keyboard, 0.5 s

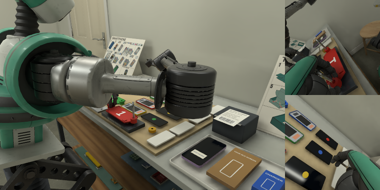R 142 352 795, 1 100 -1, 77 0 64, 79, tips 15 0 125, 24 94 125, 6 93 125, -10 40 66, -22 39 60. L -157 375 856, 13 98 -12, -62 18 76, 18, tips 15 -29 124, 24 -62 125, 7 -62 126, -10 -39 59, -20 -38 54. Base. Camera 437, -1 37 93, 100 3 0

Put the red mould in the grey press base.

L> f7 i1 j1 x15
